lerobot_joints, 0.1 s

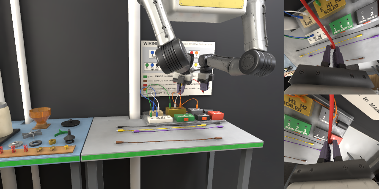R joints -27 -3 -10 124 -14 -86 -30, 259 -178 200, 21 -9 -97, 57 -80 19, 11. L joints -33 -8 -38 117 -34 -83 -6, 181 6 203, 23 4 -97, -55 -82 -17, 11. Torso joints 665. Base. Camera -770 379 368, 97 -16 -19, -16 -99 0
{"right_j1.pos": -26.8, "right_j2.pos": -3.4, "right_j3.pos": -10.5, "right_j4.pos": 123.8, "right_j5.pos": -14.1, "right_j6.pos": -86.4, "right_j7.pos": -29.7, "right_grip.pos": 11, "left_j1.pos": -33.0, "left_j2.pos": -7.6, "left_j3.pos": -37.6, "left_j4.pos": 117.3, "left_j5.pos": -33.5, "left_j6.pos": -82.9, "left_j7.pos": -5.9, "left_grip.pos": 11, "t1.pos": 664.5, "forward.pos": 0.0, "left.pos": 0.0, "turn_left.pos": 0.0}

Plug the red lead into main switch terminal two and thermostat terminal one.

{"right_j1.pos": -24.0, "right_j2.pos": -5.4, "right_j3.pos": -7.5, "right_j4.pos": 121.6, "right_j5.pos": -8.8, "right_j6.pos": -81.8, "right_j7.pos": -27.5, "right_grip.pos": 0, "left_j1.pos": -30.9, "left_j2.pos": -6.0, "left_j3.pos": -38.1, "left_j4.pos": 112.8, "left_j5.pos": -30.2, "left_j6.pos": -73.5, "left_j7.pos": 3.4, "left_grip.pos": 0, "t1.pos": 664.6, "forward.pos": 0.0, "left.pos": 0.2, "turn_left.pos": 0.0}
